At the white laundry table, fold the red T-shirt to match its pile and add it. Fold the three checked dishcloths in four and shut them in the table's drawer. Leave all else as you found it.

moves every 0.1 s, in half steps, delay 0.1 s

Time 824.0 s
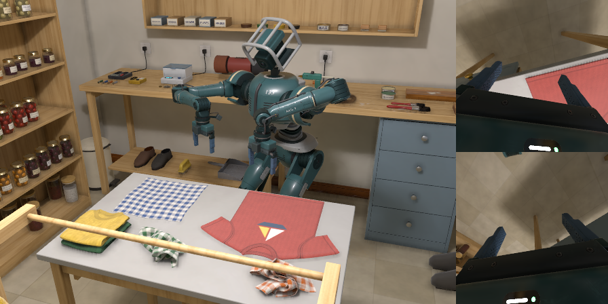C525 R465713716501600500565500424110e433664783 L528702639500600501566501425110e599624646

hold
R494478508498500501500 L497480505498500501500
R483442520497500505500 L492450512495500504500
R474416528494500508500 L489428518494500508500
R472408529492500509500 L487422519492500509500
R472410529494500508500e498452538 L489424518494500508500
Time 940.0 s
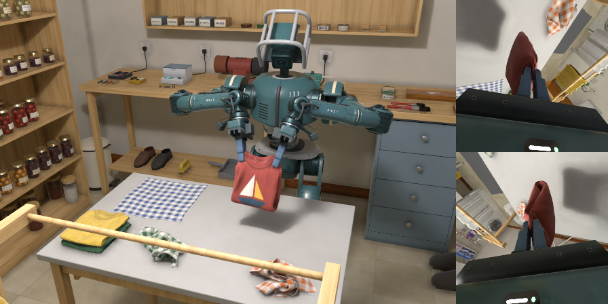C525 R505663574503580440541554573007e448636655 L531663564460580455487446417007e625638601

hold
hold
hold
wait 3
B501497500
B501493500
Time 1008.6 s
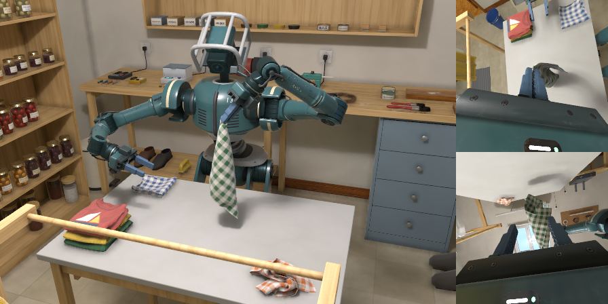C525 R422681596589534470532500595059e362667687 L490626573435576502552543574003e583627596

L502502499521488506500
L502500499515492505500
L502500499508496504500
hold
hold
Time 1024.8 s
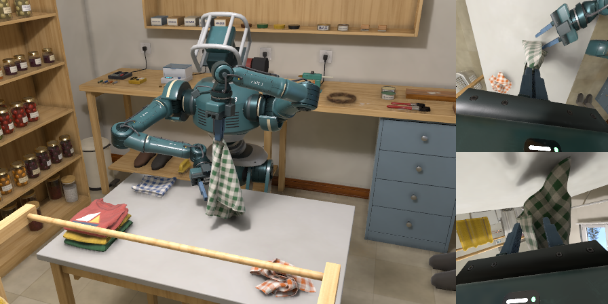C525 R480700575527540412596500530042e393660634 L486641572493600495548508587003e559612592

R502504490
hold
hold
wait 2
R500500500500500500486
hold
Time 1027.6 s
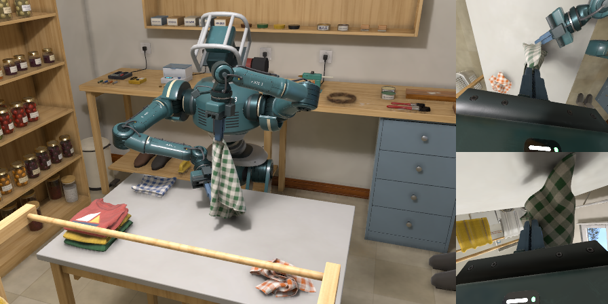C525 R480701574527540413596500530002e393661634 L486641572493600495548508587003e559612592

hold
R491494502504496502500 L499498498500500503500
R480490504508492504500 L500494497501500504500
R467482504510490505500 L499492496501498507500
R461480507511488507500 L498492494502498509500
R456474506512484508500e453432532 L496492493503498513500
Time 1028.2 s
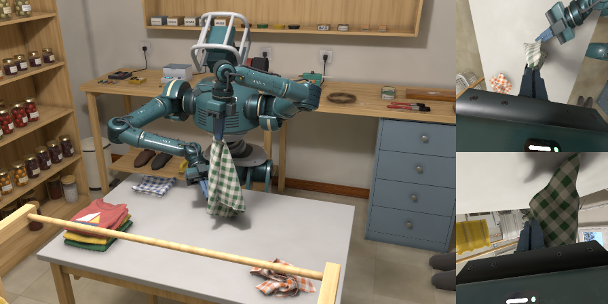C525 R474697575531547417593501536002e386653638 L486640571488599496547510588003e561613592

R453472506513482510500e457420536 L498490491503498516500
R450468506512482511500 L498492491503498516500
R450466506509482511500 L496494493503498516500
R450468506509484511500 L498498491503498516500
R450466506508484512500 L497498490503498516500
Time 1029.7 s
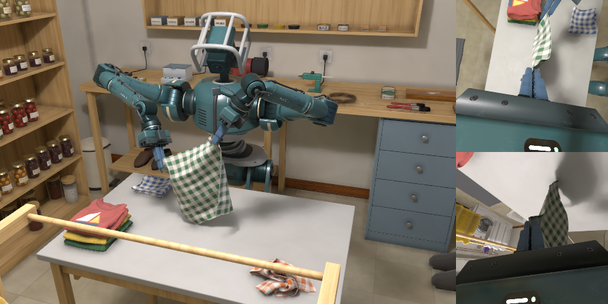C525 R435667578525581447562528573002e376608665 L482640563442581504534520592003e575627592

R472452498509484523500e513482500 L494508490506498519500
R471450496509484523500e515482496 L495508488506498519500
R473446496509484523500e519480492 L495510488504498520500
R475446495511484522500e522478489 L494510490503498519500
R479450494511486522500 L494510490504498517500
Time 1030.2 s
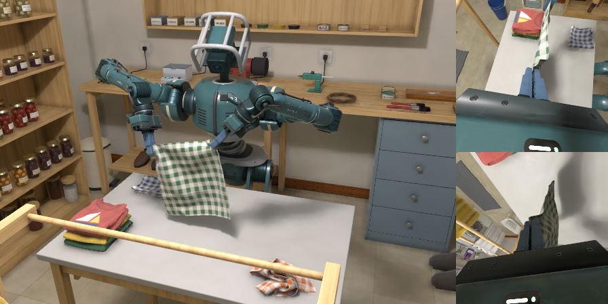C525 R428654578515590459544531584002e380603663 L481642560429570506529521593003e580634592

R483454496508488519500 L495510491504498515500
R488462495507490515500 L496510493505498512500
R492470496505492512500 L496506495502500509500
R496484498504496507500 L499502496501500504500
hold
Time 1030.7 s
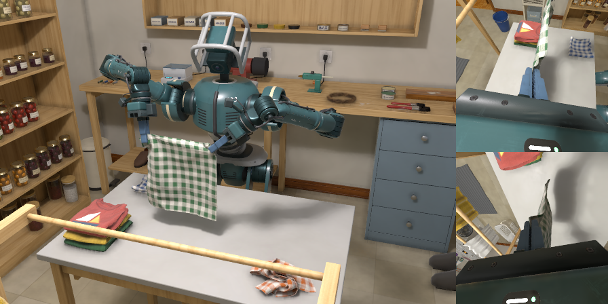C525 R425645577506594466533531589002e385600660 L480644558422562507526521594003e581638593

L500500500
hold
hold
hold
B497502500
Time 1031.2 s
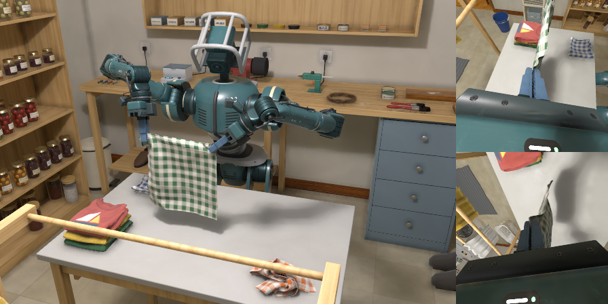C525 R425645577506594466533531589002e385600660 L480644558422562507526521594003e581638593

B490508500
B479517500
B470524500
B464529500
B461531500
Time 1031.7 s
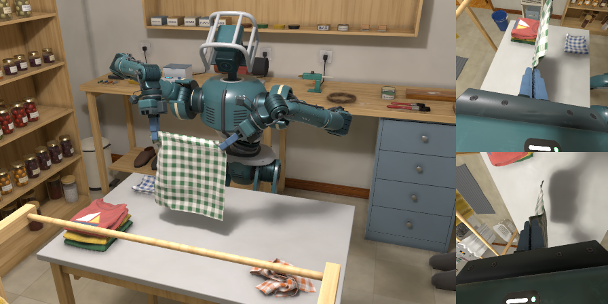C525 R438644585506594466533531589002e397600668 L492644566422562507526521594003e594638601

B462531500
B466528500
B473522500
B481515500
hold
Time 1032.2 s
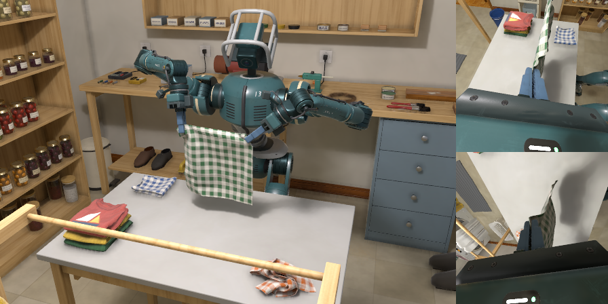C525 R456644596506594466533531589002e416600680 L511644578422562507526521594003e612638612

hold
hold
hold
hold
hold
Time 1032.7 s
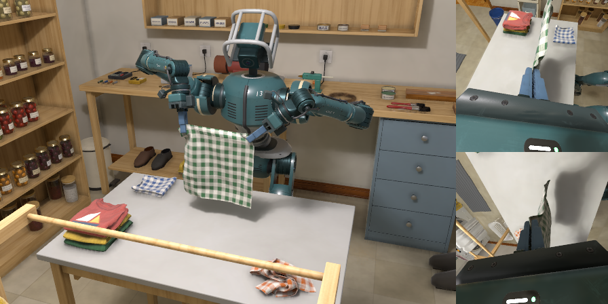C525 R456644596506594466533531589002e416600680 L510644577422562507526521594003e612638612

hold
hold
R495500488496500501500 L497500487497498500500
R491500474493500504500 L491500474493496498500
R485504460491502505500 L485504460489494496500
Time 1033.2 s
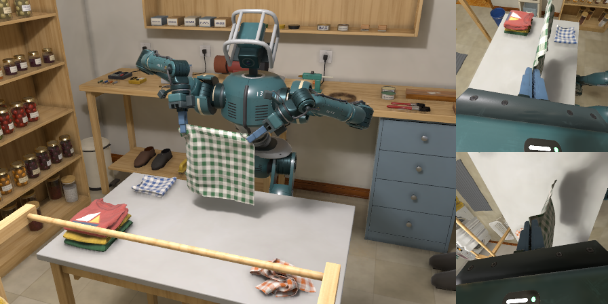C525 R455645593505593463533533588002e416600679 L510644575422563505525523594003e611637611

R483506452488502505500 L485506452487494498500
R480508446488502505500 L483508446486494499500
R480512443488500505500e513508476 L482512442489494499500
R479514442490500503500 L481514440492496499500
R480516443 L482516442
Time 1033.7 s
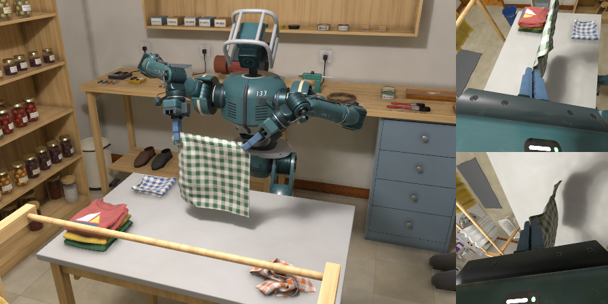C525 R450647579501589455532543585002e419603672 L505647561423564495521532592003e602637608

R479524442 L482524442497498500500
R480532443498500501500 L482532445
R488538461 L488538461
R496540483e501512489 L496542483e492512499
R503546510e490504506 L505546509
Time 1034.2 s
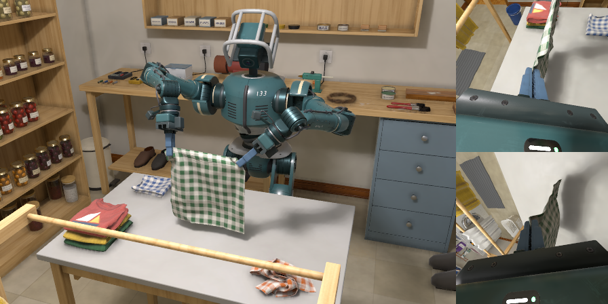C525 R446656568500589454532544584002e422609664 L501656549423564494520533592003e594640605

R509552529 L511552528
R511552538 L513552536
R512548539 L512550539
R512548539 L514548541
R512546539 L514546541
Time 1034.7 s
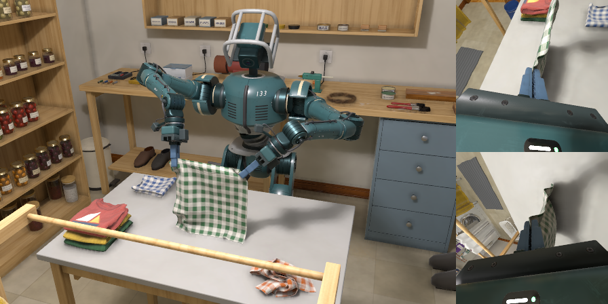C525 R449671578500589454532544584002e416611669 L504670559423564493520533592003e605647608

R514544541e487496516 L514546541
R513544544 L514544541
R514540541 L515538540
R513534536 L513534536
R510526531 L510526531e520498512
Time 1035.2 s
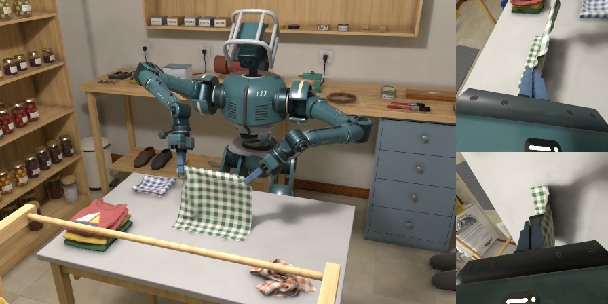C525 R452681588500589454532544584002e413610673 L508680569423564493520533592003e614651613

R507518523 L507520523e516498510
R503510513 L505508512
hold
hold
hold
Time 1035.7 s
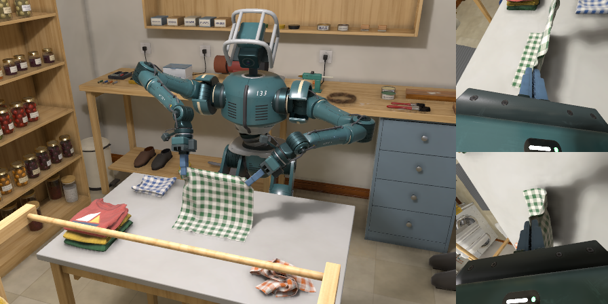C525 R454683591500589454532544584002e412610674 L509682572423564493520533592003e616651614

L500500500
hold
hold
R499498498
hold
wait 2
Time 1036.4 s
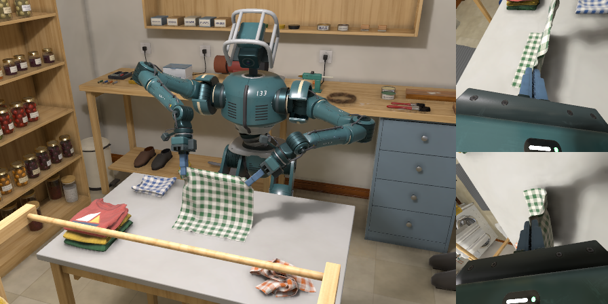C525 R453683591500589454532544584002e412610674 L509683572423564494520533592003e616651614

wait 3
R504508507502500499500 L504508507
R507518518504500499500 L506516516500500497500
R511528528506500498500 L509524526502500496500
R511532535507498499500 L510528533503500497500
R515536542509498498500 L512532539505500496500
R517536548510500497500e485520504 L515532545506500495500
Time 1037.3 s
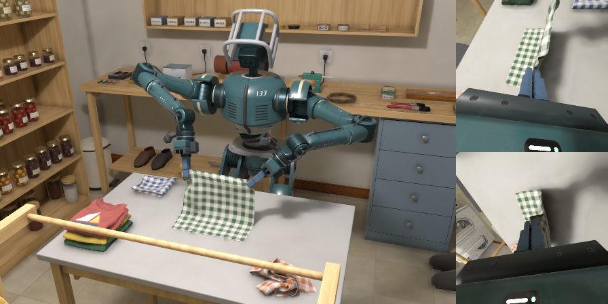C525 R456689597502591458532540586002e410612674 L511688578425566495521531593003e620652617

R517532551510500497500e484522506 L516528550506500495500
R517524551510498497500e488512508 L516524552505502496500
R518518553512498495500e492502509 L517518551507504496500
R520514554513498497500 L518514553507504496500
R520512557513498497500 L518512555510504497500
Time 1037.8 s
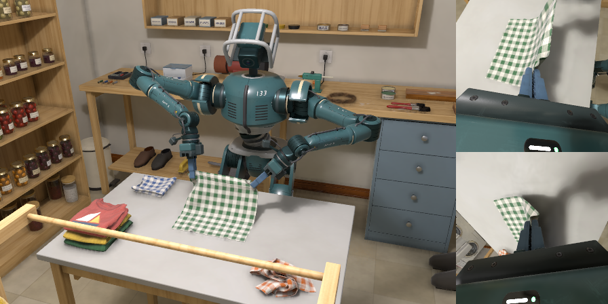C525 R461696611505594467533530590002e407615676 L515694591427569499523525594003e625653621

R519510560515498496500 L519510560512504495500
R519510560513500494500 L519508560512506495500
R519508560512500495500 L519506560512506495500
R521504558513498497500e498494510 L519504560513506497500
R521502558513498497500e498492510 L521504561513506497500
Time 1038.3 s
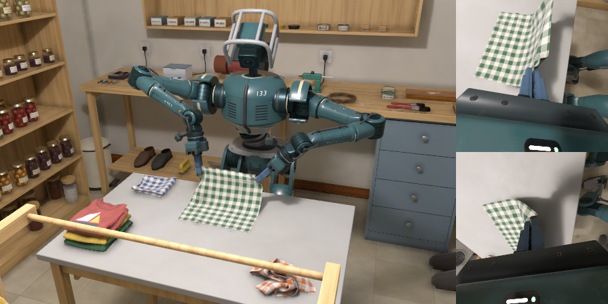C525 R467698628509597479533517593002e405615679 L521697609430571511528514595003e631652626

R521502561513498497500e498494510 L519502560512504495500
R519502560512500495500e493498511 L518500558512504495500
R518502555512500495500e496498508 L517500554510504497500
R516500547510498497500 L517502548507504496500
R512500539509498498500 L514500541506504498500
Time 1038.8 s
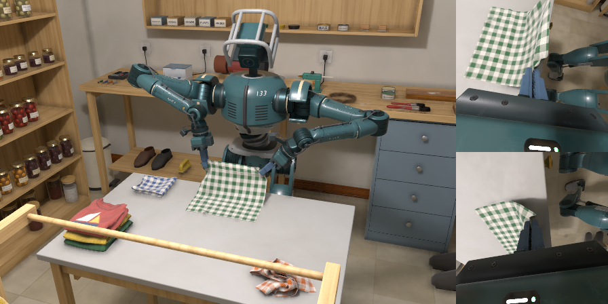C525 R471698642512599488533507594002e404614682 L525697622433572519532504595003e635651632

R509500529506500498500 L509500529504504499500
R506500516 L504500515504502499500
hold
hold
hold
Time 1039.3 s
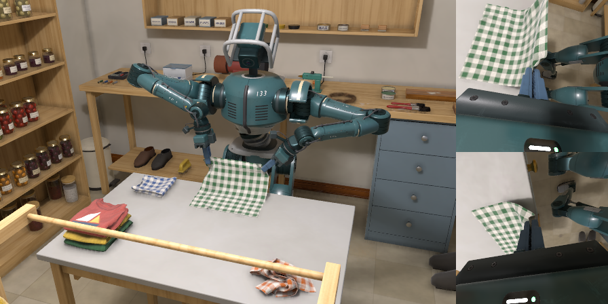C525 R473698647514599491533504594002e404614682 L527697627434572523534501594003e636651633

R499500498
R498498491504500499500 L498498491502500499500
R494496484507500496500 L494496481503500497500
R491496474510498497500 L491494474506502495500
R489496465510498497500 L488494468508502494500e473492468
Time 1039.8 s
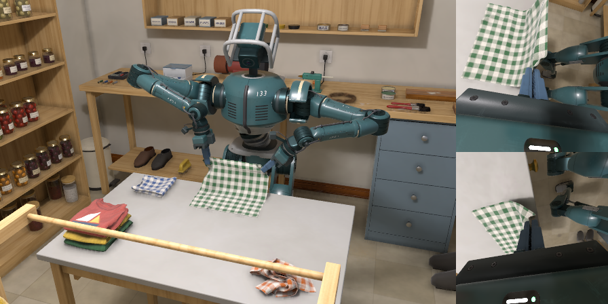C525 R472697644515599496532499595002e404615682 L526696624436573525534498594003e634651630

R488496461513498497500 L486496462509502492500e470492465
R486498459515500496500 L486498459510504494500e465502464
R485504458516500494500 L487504456513504494500
R485508455516498494500 L487508456513504494500
R485514455515498496500e514518467 L487514456513506497500
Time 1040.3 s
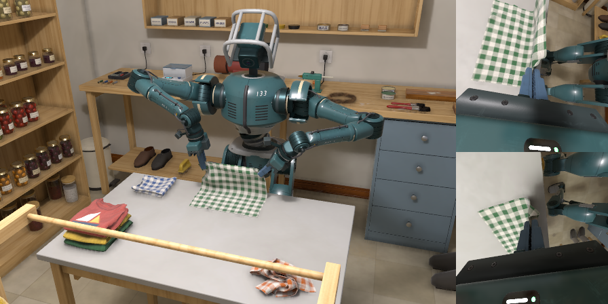C525 R468698633520597510531484594002e406620676 L522696613442573535537486592003e625652621

R487520456515498496500e517520464 L485520458513506497500
R488524461515500496500e515522469 L488524461515504496500
R487526464512500495500 L489526465513504494500
R488530468512498495500 L490530467512504495500
R491532471512498495500 L491532471510504497500
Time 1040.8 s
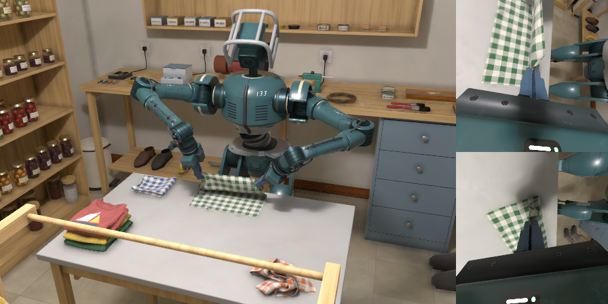C525 R464705622525594524528470591002e410627667 L519704602447570547541472587003e614656614

R492536475510500497500 L492536475509504498500
R494534481509500498500 L494534481509504498500
R494530487507500499500 L496530485506502498500
R497524490504500499500 L497524490504502499500
L499514496
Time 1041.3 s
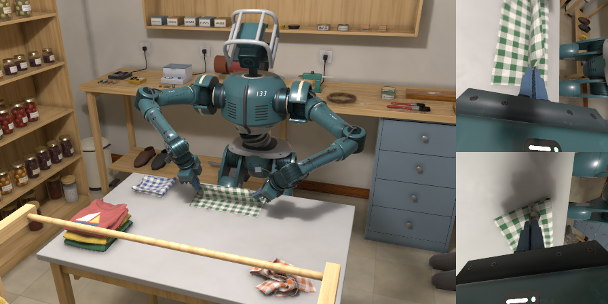C525 R463713617526592530527463589002e413634661 L517711598449568553543466584003e607661611

hold
R500500500
R500500500502500499500
hold
R500500500
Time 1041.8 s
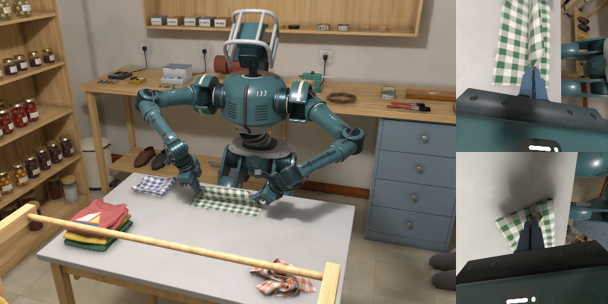C525 R463713617527591530527463589002e413635661 L517712598449568553543466584003e607661611

L499500498502500499500
R498500494504500499500 L498500494504502499500
R495502488510498497500 L498500488507502499500
R493504482515498496500 L497502481510504497500
R490506479519498494500 L496506477515506496500
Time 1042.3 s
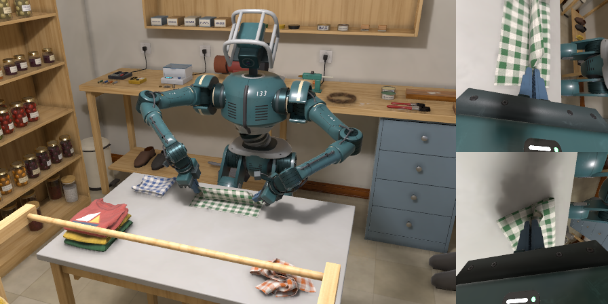C525 R462713615529588538525455586002e416637658 L517712595452565558544460581003e603662609

R490508479523498493500e540530466 L495508475516506494500
R490512479525498492500e547532465 L495512475518506493500
R492514481522498492500 L496512477518508493500
R493516485520498493500 L496514483515508493500
R495514488516498494500 L497514487510506494500
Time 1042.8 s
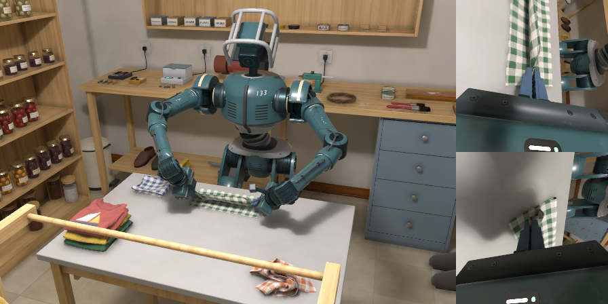C525 R460716610534577554520438576002e428647649 L515715590459559570546447571003e588664605

R496512493513500497500 L498510491508504494500
L499506496
R499502498
R499498498500500500500 L502500499
hold
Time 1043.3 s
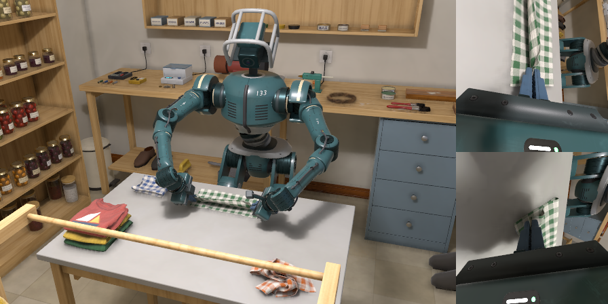C525 R459718609535574558519434572002e433652647 L515716589461557572546444569003e583665605

hold
hold
R499506498 L500504497
R497510497500500500512 L500508497500502500511
R499506496 L500506497
R499500496500500500517 L499500496500500500518
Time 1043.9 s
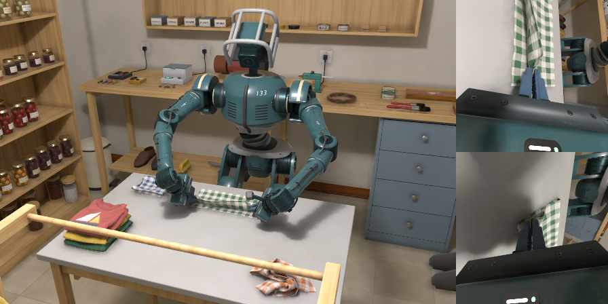C525 R459719608535573558519433572013e434653646 L515717588462557573546444568013e582666605

R499496496 L499496496
R496500493 L499496493
R496498485496500501500 L500494484497498500500
R494494481491500502503 L505492478493498501500
R492486475484500506500 L508486472485494504500
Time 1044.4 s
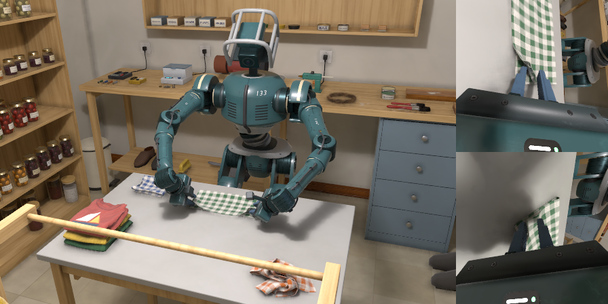C525 R458718605534575556520436574024e436653646 L515716585461559571545445570022e580665605

R492482475480502507500 L508482472480492507503
R494484484485502504500 L506486482485494504500
hold
L500500500499500498500
L500500500
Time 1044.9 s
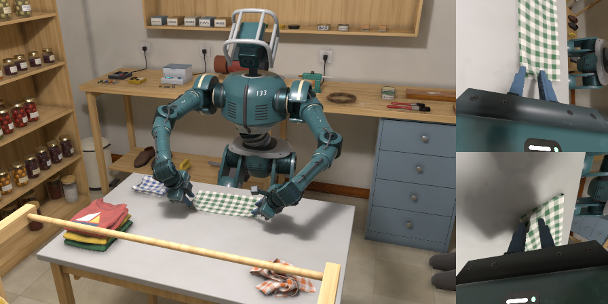C525 R457715602532581548522444580024e432648647 L516713581457564563544454577025e586662605

hold
hold
hold
hold
R500492500494502505500 L504492499494500502500
R500484503488504508500 L506484498488500505500
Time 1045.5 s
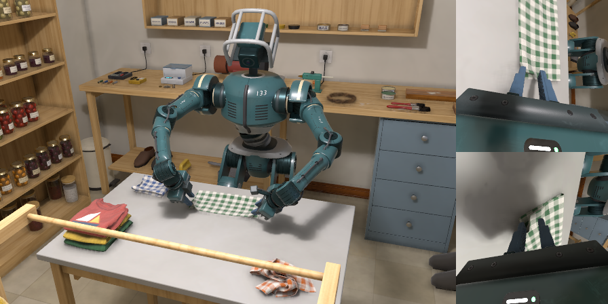C525 R457714602531583546524447581024e431647647 L517712581456566561544457578025e587662605

R501472504484508509500e460448524 L512474498483502504500e538474502
R503466503481510511503 L513468497478502505503
R504462505480512514500 L515462496475504508500
R508460506479516515504 L515460496472506508500
R508462509480518514500 L515460496472506508500
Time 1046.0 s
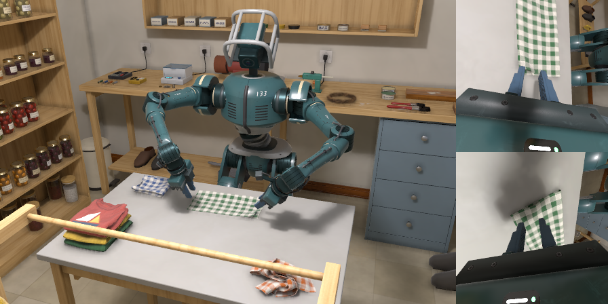C525 R458706603525592529537463585028e421633655 L520704580454574549549475584028e598655606

R509464511482518513500 L513458497472506508500
R512466511483520511500 L514460498472508508500
R516468510486522512500 L514460501471510506500
R520470512488522510500e500454518 L514462504473512505500
R523470512488524510500e504452517 L514462507473512505500
